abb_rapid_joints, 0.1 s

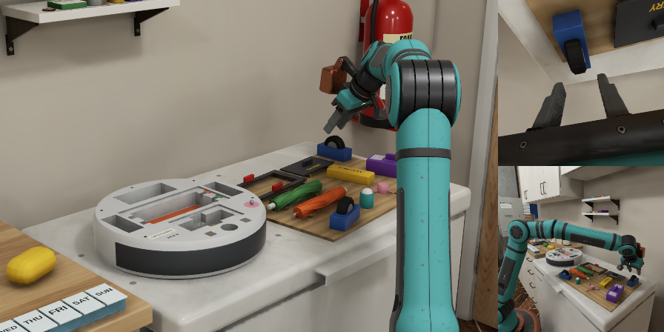R joints 49 19 82 31 59 -62, 709 -589 92, 57 2 -82, -3 100 0, 43. Camera -509 1039 684, 64 -69 -33, -73 -68 1
MoveAbsJ [48.7,19.1,81.6,31.2,58.9,-61.9], vmax, fine, tool0;
g_MoveTo 43.3;

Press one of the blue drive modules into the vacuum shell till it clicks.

MoveAbsJ [48.8,19.4,84.2,32.0,56.7,-63.6], vmax, fine, tool0;
